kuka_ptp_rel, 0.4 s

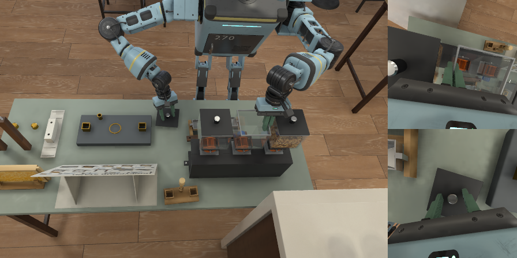R joints 64 77 -75 129 46 -54 37, 378 -319 26, 31 14 -94, 41 -91 0, 46. L joints 126 10 -85 67 82 -92 57, 631 45 345, 31 1 -95, 1 -100 -1, 3. Torso joints 428. Base. Camera 1146 -321 1210, -50 9 -86, 4 100 8

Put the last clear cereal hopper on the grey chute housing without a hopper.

R: PTP_REL {A1 -0.03, A2 -0.04, A3 -0.03, A4 0.04, A5 -0.09, A6 -0.05, A7 0.07}
R: GRIP(5.6)
L: PTP_REL {A1 -0.09, A2 -0.11, A3 0.00, A4 -0.19, A5 -0.04, A6 0.09, A7 -0.03}
L: GRIP(16.8)
